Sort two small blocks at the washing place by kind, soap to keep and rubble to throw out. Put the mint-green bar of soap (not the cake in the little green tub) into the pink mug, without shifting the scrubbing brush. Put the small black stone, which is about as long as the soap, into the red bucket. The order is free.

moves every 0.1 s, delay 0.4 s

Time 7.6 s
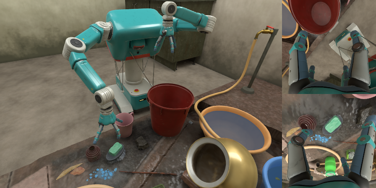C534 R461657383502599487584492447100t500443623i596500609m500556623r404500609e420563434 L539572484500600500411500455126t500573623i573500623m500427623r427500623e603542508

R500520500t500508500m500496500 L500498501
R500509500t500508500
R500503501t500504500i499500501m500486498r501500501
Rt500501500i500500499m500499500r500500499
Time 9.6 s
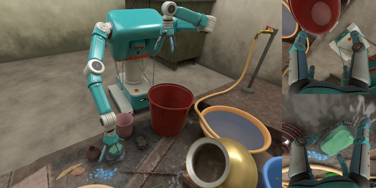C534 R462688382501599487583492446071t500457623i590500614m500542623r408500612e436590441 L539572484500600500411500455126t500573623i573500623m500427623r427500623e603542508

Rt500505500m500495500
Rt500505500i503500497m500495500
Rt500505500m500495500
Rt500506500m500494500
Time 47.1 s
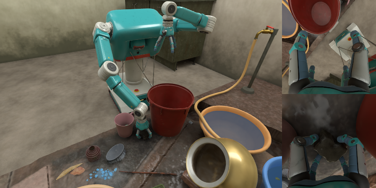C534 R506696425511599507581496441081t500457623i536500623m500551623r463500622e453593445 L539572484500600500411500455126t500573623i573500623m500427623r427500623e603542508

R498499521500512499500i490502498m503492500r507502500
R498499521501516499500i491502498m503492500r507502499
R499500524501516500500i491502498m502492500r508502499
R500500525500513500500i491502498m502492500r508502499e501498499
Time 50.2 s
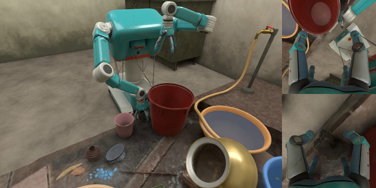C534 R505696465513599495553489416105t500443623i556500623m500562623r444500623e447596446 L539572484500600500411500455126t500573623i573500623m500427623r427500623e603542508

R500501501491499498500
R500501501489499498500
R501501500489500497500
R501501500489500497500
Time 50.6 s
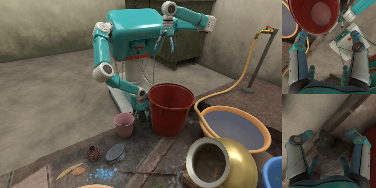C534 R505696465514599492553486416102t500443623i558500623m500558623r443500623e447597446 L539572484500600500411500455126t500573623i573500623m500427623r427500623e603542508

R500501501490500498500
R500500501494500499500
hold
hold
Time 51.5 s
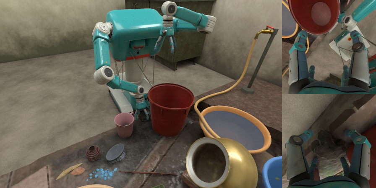C534 R505698465519594471552466422102t500443623i558500623m500558623r443500623e446603450 L539572484500600500411500455126t500573623i573500623m500427623r427500623e603542508

Rt500502500i493500500m500490500r508500500
Rt500509499i485500498m500482498r515500498
Rt500511499i484500498m500481498r516500498
Rt500519497i482500495m500475495r518500495
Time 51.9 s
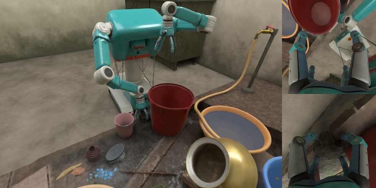C534 R505698465519594472552466422085t500452624i546500623m500550623r454500623e446603450 L539572484500600500411500455126t500573623i573500623m500427623r427500623e603542508

Ri483500496r515500496
Rt500517498r513500497
Rt500515498i486500497m500478496r511500497
Rt500514498i488500497m500480497r509500498
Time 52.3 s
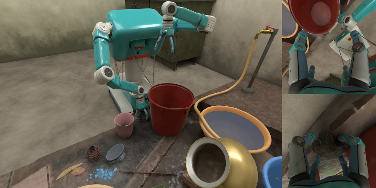C534 R505698465519594472552466422082t500451623i539500623m500547623r463500623e446603450 L539572484500600500411500455126t500573623i573500623m500427623r427500623e603542508

Rt500502500i508500500m500481497r493500500
Rr492500501
Ri508500500r492500500
Rt500506500i508500500m500485498r492500500
Ri507500500r492500500
Rt500506500r492500500
Ri502500500
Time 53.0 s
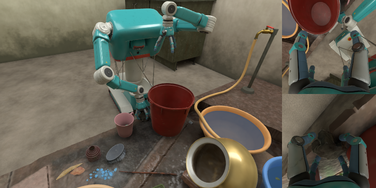C534 R505698465519594471552466422083t500448623i544500623m500545623r460500623e446603450 L539572484500600500411500455126t500573623i573500623m500427623r427500623e603542508

hold
hold
hold
hold
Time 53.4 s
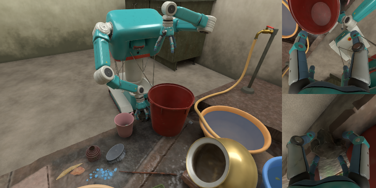C534 R505698465519594472552466422084t500447623i552500623m500544623r449500623e446603450 L539572484500600500411500455126t500573623i573500623m500427623r427500623e603542508

hold
R500500500
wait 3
Rt500513500m500495501
hold
R500499499m500494500
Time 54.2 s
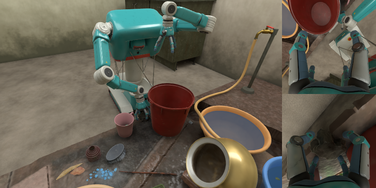C534 R505698465519594472552466422083t500446623i552500623m500543623r448500623e446603450 L539572484500600500411500455126t500573623i573500623m500427623r427500623e603542508

Rt500508500m500489499
Rt500506500m500487499
Rm500488499
hold
hold
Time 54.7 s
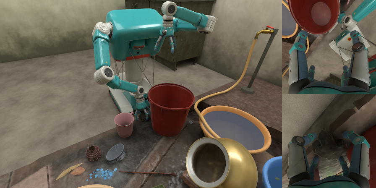C534 R505698465519594471552466422083t500451623i552500623m500547624r448500623e446603450 L539572484500600500411500455126t500573623i573500623m500427623r427500623e603542508

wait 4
R500498501
hold
hold
R499498502m500489499
R497498504m500491500
R496498505
R497497505
Rm500492500
hold
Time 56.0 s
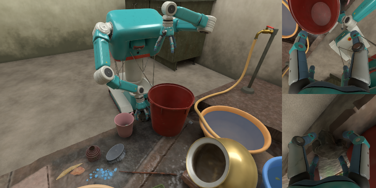C534 R505698465519594471552466422083t500451623i552500623m500547624r448500623e446603450 L539572484500600500411500455126t500573623i573500623m500427623r427500623e603542508

R500498500
hold
Rt500510500i492500500m500491499r508500500
Rt500521499m500483499
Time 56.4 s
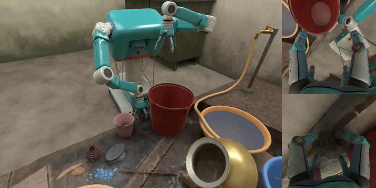C534 R504698467519594472552466422083t500451623i552500623m500547624r448500623e445603450 L539572484500600500411500455126t500573623i573500623m500427623r427500623e603542508

Ri494500500
Rt500518499m500481498
Rt500514499m500477498
hold
hold
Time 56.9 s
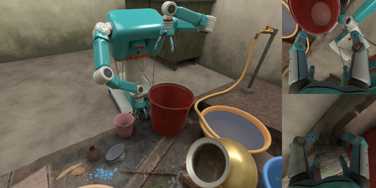C534 R504698467519594472552466422081t500456624i546500623m500550625r454500623e445603451 L539572484500600500411500455126t500573623i573500623m500427623r427500623e603542508

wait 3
R497498504e501499499
R494498508
R494498511
R494498510
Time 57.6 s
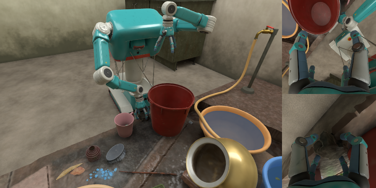C534 R504698467519594472552466422081t500456625i545500623m500550625r455500623e445603451 L539572484500600500411500455126t500573623i573500623m500427623r427500623e603542508

R494499510
R493501510499500499500
R494505508
R495508506498500499500
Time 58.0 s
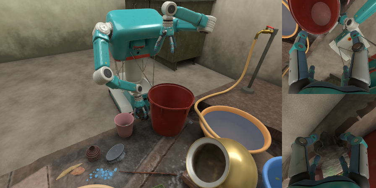C534 R501698470519594472552466422081t500456625i545500623m500550625r455500623e444604451 L539572484500600500411500455126t500573623i573500623m500427623r427500623e603542508

R497510504498499499500
R498510503498500499500t500510499i497500501m500476498e502506506
R499508502t500508499i493500500
Rt500506499i491500500
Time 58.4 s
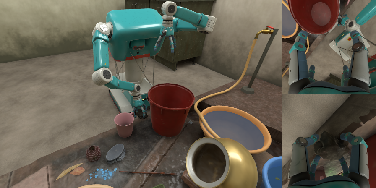C534 R499700473521593469552463423078t500459625i547500623m500550625r455500623e442607453 L539572484500600500411500455126t500573623i573500623m500427623r427500623e603542508

Rt500507499i491500500m501487499
Rt500509499i491500500m501488499
Rt500510498i487500499m501489498r508500500
Ri486500500m502489498r512500501
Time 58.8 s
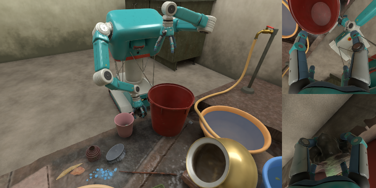C534 R499702474522592467551460424060t500467624i545500623m500541625r455500623e443609455 L539572484500600500411500455126t500573623i573500623m500427623r427500623e603542508

Rt500505499m502488498r512500501
Rt500503500m502487499r512500501
Ri491501500m502487499r512500500
Ri492502500m502487499
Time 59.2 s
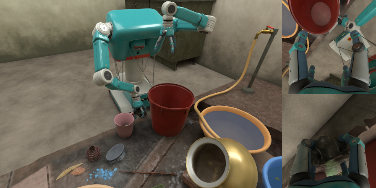C534 R499703474522592467551460424053t500475622i539500624m500542625r461500623e443609455 L539572484500600500411500455126t500573623i573500623m500427623r427500623e603542508

R500499499i492503499m503487498
hold
hold
hold
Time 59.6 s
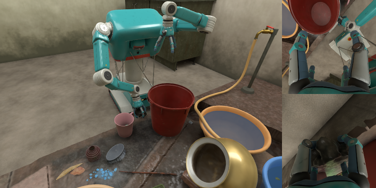C534 R499703474522592467551460424053t500476622i538500625m500542625r473500624e443609455 L539572484500600500411500455126t500573623i573500623m500427623r427500623e603542508

R500492499
R500484499
R501480499r502500499
R501482501r504500498
R500488501r505500498
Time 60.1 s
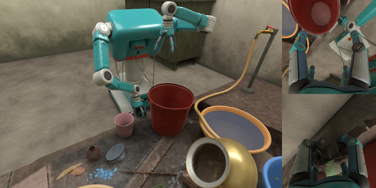C534 R499702474522592467551461424053t500476622i538500625m500542625r475500624e443609455 L539572484500600500411500455126t500573623i573500623m500427623r427500623e603542508

R500493501r506500497
Rr506500498
Rr506500498
R500496500
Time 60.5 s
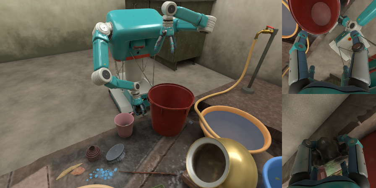C534 R499696474522592468551461423053t500476622i538500625m500542625r476500623e441606452 L539572484500600500411500455126t500573623i573500623m500427623r427500623e603542508

R498487499501500500500e499492493
R496476497502501500500e496485488
R493464494504503501500e491478483
R491454493505504502500e488471480
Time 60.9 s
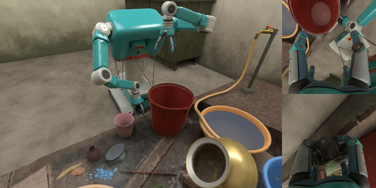C534 R499695474521592468551461424053t500476622i538500625m500542625r477500623e441606452 L539572484500600500411500455126t500573623i573500623m500427623r427500623e603542508

R491448492505504502500e487467479
R491447492505504501500e486465481
R490447492505504501500e485464483
R490446492506504502500e485462485
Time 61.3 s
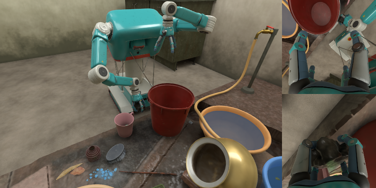C534 R496681472519594472549466420053t500476622i538500625m500542625r477500623e438596445 L539572484500600500411500455126t500573623i573500623m500427623r427500623e603542508

R490447492506504502500e485461488
R490447491505504502500e484459490
R490447492505504502500e484459493
R492447492506504502500e484459496
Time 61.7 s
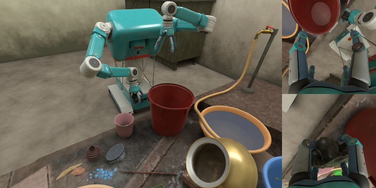C534 R492662469516596478545473415053t500476622i538500625m500542625r477500623e433585438 L539572484500600500411500455126t500573623i573500623m500427623r427500623e603542508

R498448489506505502500e488461498
R508451487507505502500e495463498
R523461484507505502500e511474497
R537471482506505502500e526486496
